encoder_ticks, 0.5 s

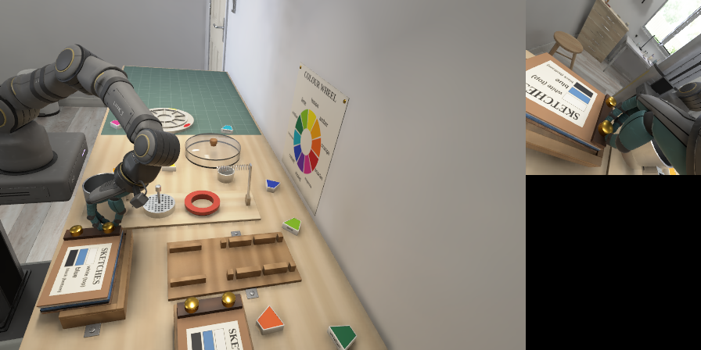R joints 19 55 -48 65 13 101 135, 317 -346 877, 0 -2 -100, -95 31 -1, 8, tips 6 31 102, 21 54 105, 5 49 103. Torso joints 467. Base. Camera 437 -880 1350, 29 79 -54, 95 -27 13
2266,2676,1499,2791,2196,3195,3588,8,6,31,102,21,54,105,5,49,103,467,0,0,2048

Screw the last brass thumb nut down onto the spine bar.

2332,2722,1503,2701,2280,3291,3714,21,4,22,103,21,56,105,6,58,105,467,0,0,2048
